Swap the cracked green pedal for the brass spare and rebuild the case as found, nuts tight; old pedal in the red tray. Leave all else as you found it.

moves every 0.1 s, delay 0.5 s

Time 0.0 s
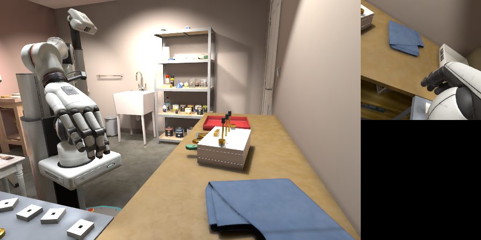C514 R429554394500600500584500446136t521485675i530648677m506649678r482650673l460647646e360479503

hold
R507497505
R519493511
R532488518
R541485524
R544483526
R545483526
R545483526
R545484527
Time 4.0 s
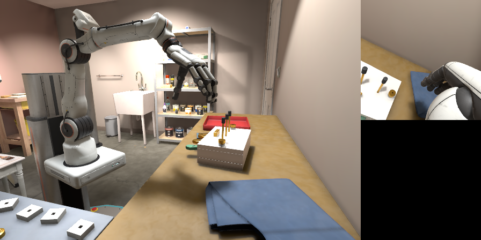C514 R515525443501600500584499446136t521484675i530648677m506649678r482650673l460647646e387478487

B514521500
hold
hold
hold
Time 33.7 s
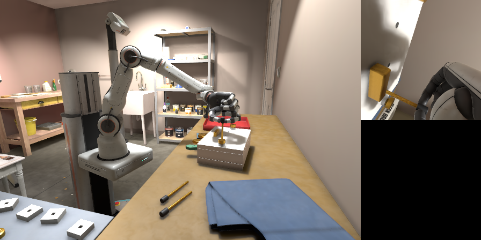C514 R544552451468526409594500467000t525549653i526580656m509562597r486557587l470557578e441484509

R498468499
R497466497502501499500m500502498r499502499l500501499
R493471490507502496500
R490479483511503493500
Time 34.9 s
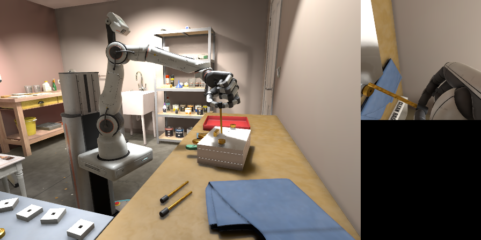C514 R539535442468551420592496461001t525549654i526580656m509564589r486561580l469560572e427479505

R486500476516503490500
R485501475515503490500
R483505472516503490500
R481510467516503491500
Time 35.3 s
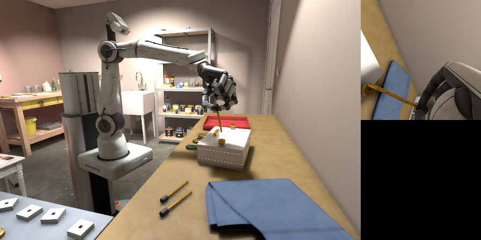C514 R533537432473573437589494456001t525549654i526580656m509564589r486561580l469560572e419478503

R479516462515503491500
R477522458514503491500
R476526459511503493500
R476529459510503494500
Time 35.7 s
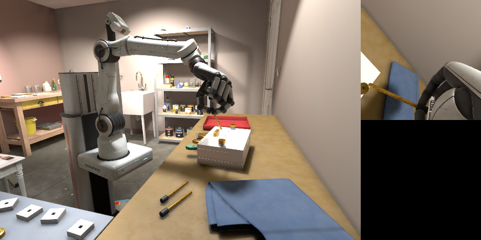C514 R528539422483589457586493450001t525549654i526580656m509564589r486561580l469560572e413478503

R477530460509502494500
R477531459508502495500
R478530461508502495500
R478530460508502495500
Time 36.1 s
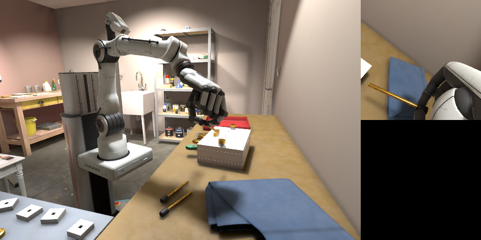C514 R519547406493597479583494445001t525549654i526580656m509564589r486561580l469560572e414478500

R477530460507502495500
R477531460507502495500
R477530461508502495500
R477530461508502495500
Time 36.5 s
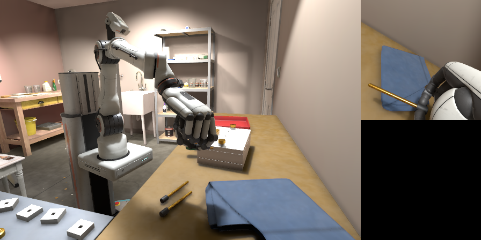C514 R510561389500600493581496442001t525549654i526580656m509564589r486561580l469560572e418479492

R478530461507502495500
R480529464507502495500
R485528475505502496500
R490526485502502498500
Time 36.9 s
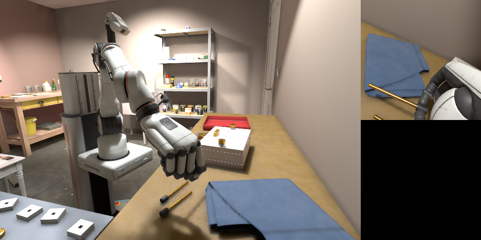C514 R500574372507600505580498439001t525549654i526580656m509564589r486561580l469560572e422483476

R496520495
R499515500
R500507502499500500500
hold
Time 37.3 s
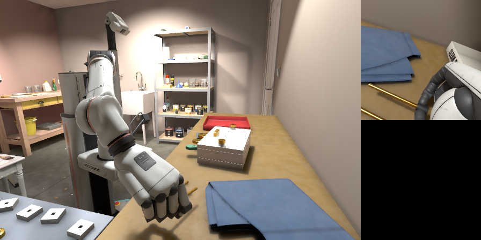C514 R492588356514597517578500437001t525549654i526580656m509564589r486561580l469560572e423493457

hold
hold
hold
hold
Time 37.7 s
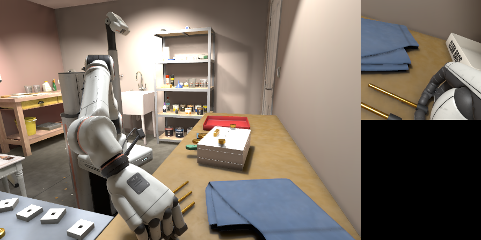C514 R490597353516597518577500437001t525549654i526580656m509564589r486561580l469560572e423498451

R501498502
hold
R500498502
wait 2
Rt501510496i502490495
Rt500503499i500497499
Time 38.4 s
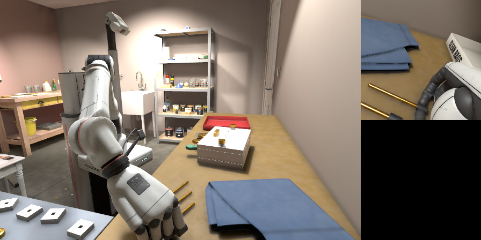C514 R490597353516597518577499437001t525549654i526580656m509564589r486561580l469560572e424497451

Rt500499500i500501500
Rt500499500
Rt500498499i500501499
Rt501498499i500502499
Rt500494500i499508500m500499503r500499502l500499502
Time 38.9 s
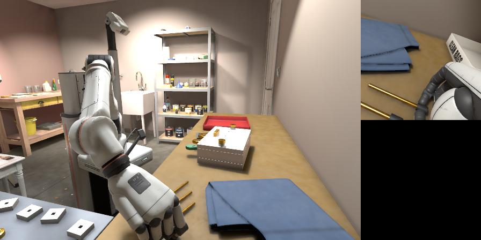C514 R491596354516597518577499437002t525549654i526580656m509564589r486561580l469560572e424497451

Rt499489502i498514500m500498509r500496505l501497504
Rt499492501i498511501m500497511r500497509l501497508
Rt500496500i499506500m500499510r500500506l501499504
Rm500500507r500500504l500500502
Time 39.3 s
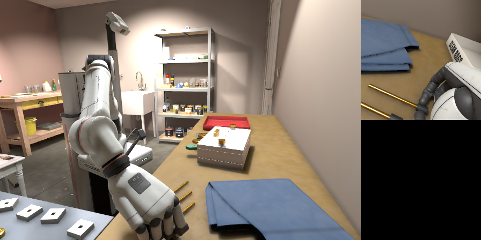C514 R491596354516597518577499437005t524547654i526582656m509564589r486561580l469560572e424497451

Rm500501505r500500503l500500502
R499497501
R499489501r500500503l501500502
R500480501r500500503l501500502
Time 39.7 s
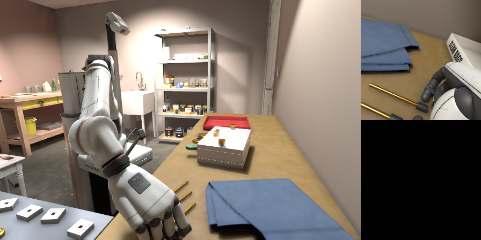C514 R491596354516597518577499437020t524537655i524595656m509561599r486558587l469556578e424497451

R500474501l501500502
R499473501r500499502l500500502
R499479501l500499502
R500484501
